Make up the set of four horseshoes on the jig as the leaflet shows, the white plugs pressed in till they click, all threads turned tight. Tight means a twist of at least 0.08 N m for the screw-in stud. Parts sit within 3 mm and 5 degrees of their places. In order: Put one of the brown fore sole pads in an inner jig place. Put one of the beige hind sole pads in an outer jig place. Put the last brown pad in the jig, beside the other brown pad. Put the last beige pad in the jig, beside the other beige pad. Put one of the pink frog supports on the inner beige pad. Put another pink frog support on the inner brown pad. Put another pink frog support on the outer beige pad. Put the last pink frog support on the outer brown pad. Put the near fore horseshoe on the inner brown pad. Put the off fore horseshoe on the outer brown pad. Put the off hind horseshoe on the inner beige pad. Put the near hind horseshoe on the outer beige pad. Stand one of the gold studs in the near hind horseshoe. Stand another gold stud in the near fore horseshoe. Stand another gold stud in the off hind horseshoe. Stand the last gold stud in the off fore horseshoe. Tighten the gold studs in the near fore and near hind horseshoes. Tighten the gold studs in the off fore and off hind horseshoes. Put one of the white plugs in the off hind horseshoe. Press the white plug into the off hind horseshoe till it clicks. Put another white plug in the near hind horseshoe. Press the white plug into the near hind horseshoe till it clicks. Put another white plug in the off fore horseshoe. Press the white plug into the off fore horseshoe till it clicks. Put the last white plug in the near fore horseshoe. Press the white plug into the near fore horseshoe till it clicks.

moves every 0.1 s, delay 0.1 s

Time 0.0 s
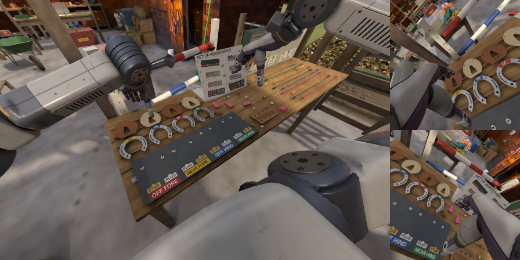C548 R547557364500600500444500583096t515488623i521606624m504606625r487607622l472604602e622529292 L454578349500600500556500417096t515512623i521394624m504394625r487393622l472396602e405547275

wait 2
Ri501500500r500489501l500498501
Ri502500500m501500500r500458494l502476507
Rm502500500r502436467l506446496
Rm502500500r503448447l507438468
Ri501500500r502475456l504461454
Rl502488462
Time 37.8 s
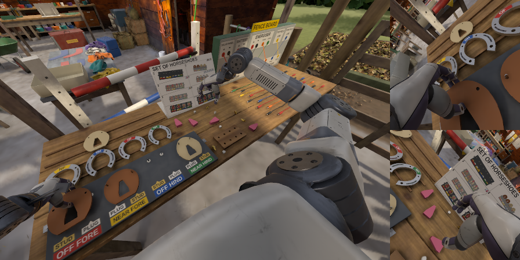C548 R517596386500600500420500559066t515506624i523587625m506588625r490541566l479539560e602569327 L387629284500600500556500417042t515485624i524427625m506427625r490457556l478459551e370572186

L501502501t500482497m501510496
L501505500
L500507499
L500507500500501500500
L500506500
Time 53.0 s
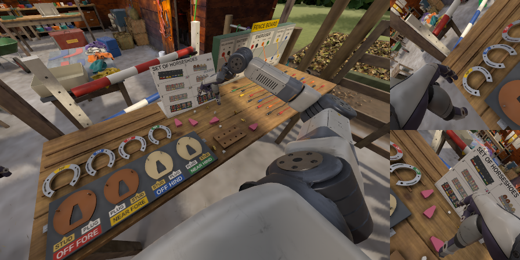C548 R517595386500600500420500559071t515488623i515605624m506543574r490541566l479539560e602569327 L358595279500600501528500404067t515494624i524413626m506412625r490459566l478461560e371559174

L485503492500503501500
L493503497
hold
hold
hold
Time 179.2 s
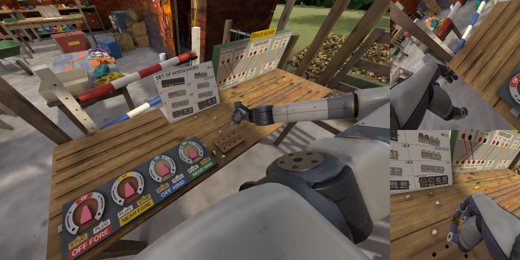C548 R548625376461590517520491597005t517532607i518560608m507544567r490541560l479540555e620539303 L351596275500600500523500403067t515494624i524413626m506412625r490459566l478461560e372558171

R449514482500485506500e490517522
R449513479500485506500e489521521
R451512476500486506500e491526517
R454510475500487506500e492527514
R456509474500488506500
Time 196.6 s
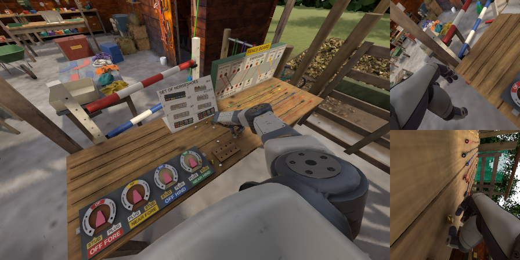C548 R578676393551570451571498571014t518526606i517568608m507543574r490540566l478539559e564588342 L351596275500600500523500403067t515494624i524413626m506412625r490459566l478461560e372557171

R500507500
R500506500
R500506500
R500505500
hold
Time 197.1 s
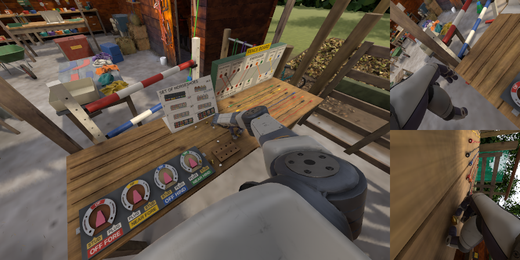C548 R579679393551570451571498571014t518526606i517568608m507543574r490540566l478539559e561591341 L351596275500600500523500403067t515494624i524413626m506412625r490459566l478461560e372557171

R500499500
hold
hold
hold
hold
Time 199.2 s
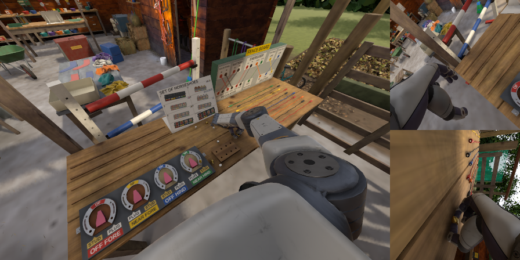C548 R579680393551571451571498571004t518533606i518560608m507543569r491540561l479539555e561591341 L351596275500600500523500403067t515494624i524413626m506412625r490459566l478461560e372558172

Rm500500497r499501498l500501498
hold
hold
R500496500m500501499r500501499l500501499
R500490500
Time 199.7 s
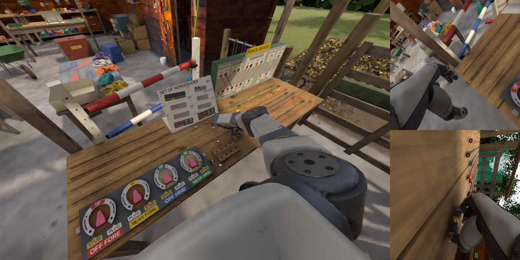C548 R578680393551571451571498571004t518533606i518560608m507543565r490541558l479540553e561591341 L351596275500600500523500403067t515494624i524413626m506412625r490459566l478461560e372557171

R498484499502499502500
R495481495504498504500
R486479488507496508500
R477478481510494511500
R466478473512492514500
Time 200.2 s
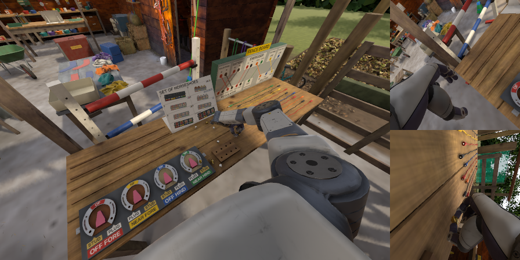C548 R576673391549575456569498573004t518533606i518560608m507544565r490541558l478541552e572583341 L351596275500600500523500403067t515494624i524413626m506412625r490459566l478461560e372557171

R456480465513492515500
R448483459512492515500e524484492
R444486457511493514500e512491496
R443489457509493514500e503497499
R442492457508494513500e496504501
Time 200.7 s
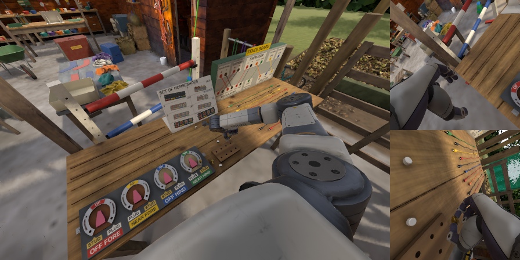C548 R555664376533592479559497581004t518533606i518560608m507544565r490541558l478541552e587574337 L351596275500600500523500403067t515494624i524413626m506412625r490459566l478461560e372557171

R443494457507494513500e490509503
R443495457507494512500e483512506
R444496457506494512500e477515507
R444497458506495511500e472519507
R444498458506495512500e467523506
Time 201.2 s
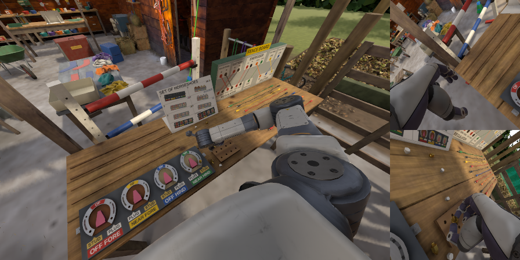C548 R526661356515599494551497586004t518533606i518560608m507544565r490541558l478541552e581578339 L351596275500600500523500403067t515494624i524413626m506412625r490459566l478461560e372558171

R444498458506495512500e463525505
R444499458506495512500e459526503
R444500458506494512500e455527500
R444502458505494512500e453529496
R444502458505494512500e452529492
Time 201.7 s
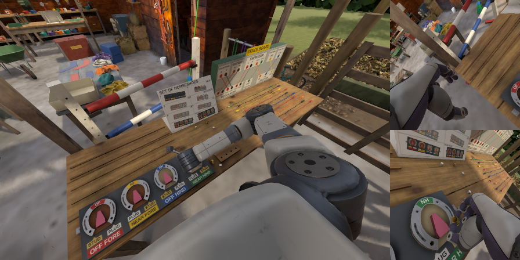C548 R498660336495600505543498590004t518533606i518560608m507544565r490541558l478541552e562590341 L351596275500600500523500403067t515494624i524413626m506412625r490459566l478461560e372557171

R444503458505494513500e450528488
R444504458505494514500e450526485
R445505458505494515500e452525482
R445506459505493516500
R446509459506493517500e468533468
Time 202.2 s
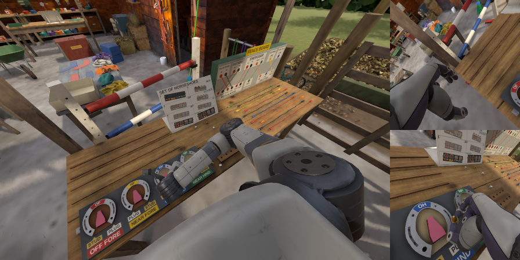C548 R468662314470594513534498594004t518533606i518560608m507544565r490541558l478541552e534605333 L351596275500600500523500403067t515494624i524413626m506412625r490459566l478461560e372558171

R449511461506492518500t499502498r500501500e484541458
R456513465505492519500e499542456
R466514473504492519500e509535462
R477514482503493516500e512525471
R487513491502496510500e509516481
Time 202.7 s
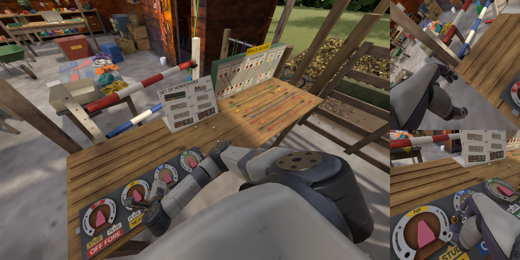C548 R446666298444582514523499597004t518533606i518560608m507544565r490542558l478541552e531620317 L351596275500600500523500403067t515494624i524413626m506412625r490459566l478461560e372558171

R493510496501498504500e505509488
hold
hold
hold
hold
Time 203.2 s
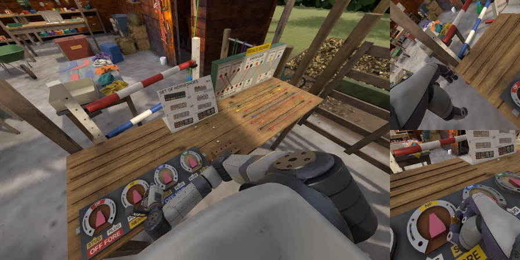C548 R442670295437577514520499598004t518533606i518560608m507544565r490542558l478541552e533625312 L351596275500600500523500403067t515494624i524413626m506412625r490459566l478461560e372557171

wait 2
R500501500500500501500
R499501500501500504500e505503496
R499503500501500504500e508506493
R499503500e508506491
R500504500500500501500e507506492
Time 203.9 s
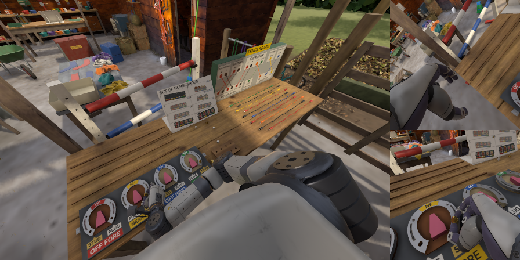C548 R442671296434574514520499598004t518533606i518560608m507544565r490542558l478541552e535626309 L351596275500600500523500403067t515494624i524413626m506412625r490459566l478461560e372557171

R500504500e506505492
R500504500e505505494
hold
R500500500
hold
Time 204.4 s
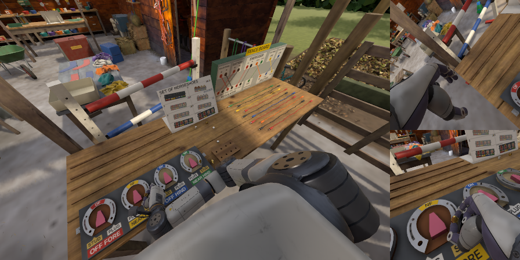C548 R441672296434574514520499598004t518533606i518560607m507544565r490542558l478541552e537628307 L351596275500600500523500403067t515494624i524413626m506412625r490459566l478461560e372557171

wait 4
Rt499501500i501496499
Ri500499500
Rt500499500i500501500
Rt500496501i499503500
Rt500494501i499505500
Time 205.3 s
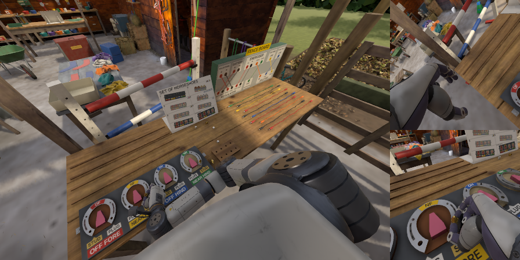C548 R441671295434574514520499598005t518532606i518561608m507544565r490542558l478541552e537628307 L351596275500600500523500403067t515494624i524413626m506412625r490459566l478461560e372557171

hold
Rt500498499i500503499m500499503r500500502l500499502
Rm500500506r500500504l501498503
R501498500i500501500m500500506l501497503
R503492499m500500506r500500503l501498503e506501498
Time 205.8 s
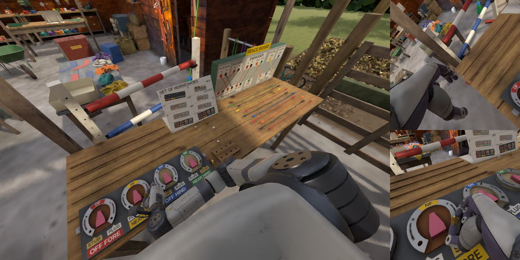C548 R441671295434574514520499598012t518527606i518566607m507544569r490542560l479540554e537628307 L351596275500600500523500403067t515494624i524413626m506412625r490459566l478461560e372557171

R506484499500499499500l500500502e511503496
R510477501499496495500r500500502l500500502
R514474504499492489500m500500501r500500502l500500502
R519471511498486483500
R525472517498482478500r500499501l500500502e513474538
